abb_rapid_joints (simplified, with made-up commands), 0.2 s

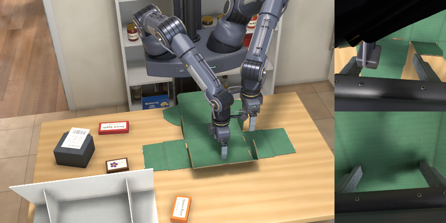R joints -17 77 2 59 -27 53 -55, 580 8 15, 0 0 -100, 100 0 0, 110. L joints -2 55 12 78 -36 57 -58, 560 119 115, 0 0 -100, -100 0 0, 88. Torso joints 590. Base. Camera 1828 -299 1218, -78 7 -62, 13 99 -5
T_ROB_R: MoveAbsJ [-16.9,77.3,2.1,58.6,-26.6,53.5,-55.0], v10, fine, tool0;
T_ROB_R: g_MoveTo 109.7;
T_ROB_L: MoveAbsJ [-2.2,55.1,12.0,77.6,-35.9,57.1,-58.2], v10, fine, tool0;
T_ROB_L: g_MoveTo 87.5;
Set_torso [590.0];
Set_base [0.0,0.0,0.0];

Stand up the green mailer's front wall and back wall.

T_ROB_R: MoveAbsJ [-16.4,79.1,1.7,58.1,-26.9,51.9,-54.8], v50, fine, tool0;
T_ROB_L: MoveAbsJ [-0.7,47.4,10.9,92.3,-37.2,50.4,-55.0], v300, fine, tool0;
Set_torso [588.7];
